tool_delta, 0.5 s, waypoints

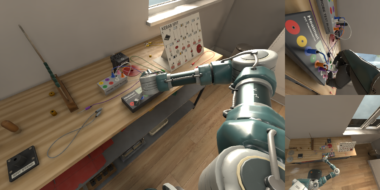R 57 511 526, 54 72 44, -64 1 77, 15, tips 18 25 107, 17 68 108, 6 43 74, -10 41 65, -21 40 59. Base. Camera 600, 0 76 65, 100 0 0

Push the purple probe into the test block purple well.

R524525405502545502499t500500500i500500500m500500500r500499500l500499501 B500500500
